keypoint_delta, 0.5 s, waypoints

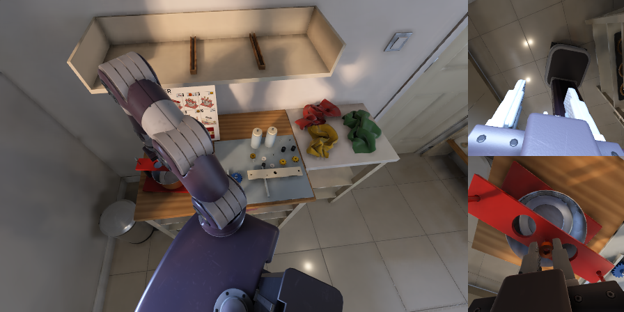R -297 713 424, -4 100 5, 74 0 68, 21. L -392 601 -171, 0 100 0, 40 0 92, 60. Base. Head -67 58. Camera 894, 0 85 53, 100 0 0

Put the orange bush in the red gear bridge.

R500512500515500514485500486 L500500500501500500501500500 B499500500 E505500
